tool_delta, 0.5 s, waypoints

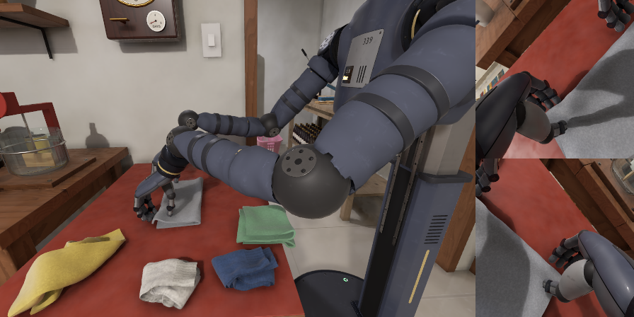R -249 333 685, 6 100 3, -94 7 -33, 27, tips 15 25 124, 21 68 125, 4 67 125, -13 68 122, -28 68 110. L -216 334 500, 6 100 -1, 99 -7 -12, 29, tips 15 -24 124, 21 -69 125, 4 -68 125, -13 -67 122, -28 -70 110. Base. Camera 1161, -1 35 94, 100 3 0

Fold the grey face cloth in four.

R500503495500500500515t500493500i500507500m500508500r500508500l500509500 L500496495500500500513t500507500i500494500m500493500r500491500l500492500 B500500500
